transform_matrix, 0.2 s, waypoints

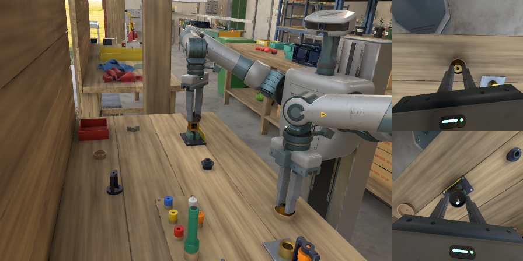R 458 -231 100, 0 0 -100, 83 56 0, 51. L 447 307 33, 0 0 -100, 0 100 0, 24. Base. Camera 971 817 494, -42 -83 -36, -90 43 5
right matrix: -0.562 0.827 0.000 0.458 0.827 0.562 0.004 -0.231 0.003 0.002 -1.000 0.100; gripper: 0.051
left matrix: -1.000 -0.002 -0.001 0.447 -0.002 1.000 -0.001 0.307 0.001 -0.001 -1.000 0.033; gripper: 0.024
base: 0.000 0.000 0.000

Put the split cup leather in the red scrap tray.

right matrix: -0.562 0.827 0.000 0.458 0.827 0.562 0.005 -0.231 0.004 0.003 -1.000 0.100; gripper: 0.041
left matrix: -1.000 -0.003 0.000 0.447 -0.003 1.000 -0.001 0.307 0.000 -0.001 -1.000 0.033; gripper: 0.012
